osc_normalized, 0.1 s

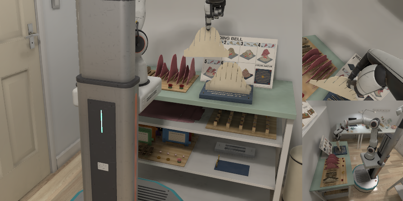R 559 -245 1117, 9 2 -100, 97 21 10, 0, tips 22 56 176, 24 74 178, 9 64 89, -15 61 80, -31 59 73. Base. Camera -1278 -541 1372, 89 29 -35, 32 -95 2

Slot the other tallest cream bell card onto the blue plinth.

[-0.039, -0.159, 0.005, 0.001, -0.002, -0.081, 1.00, 0.000, 0.000, 0.000, 0.000, 0.000, 0.000, 0.000, 0.000, 0.000, 0.000, 0.000, 0.000, 0.000, 0.000, 0.000, 0.000, 0.000, 0.000]
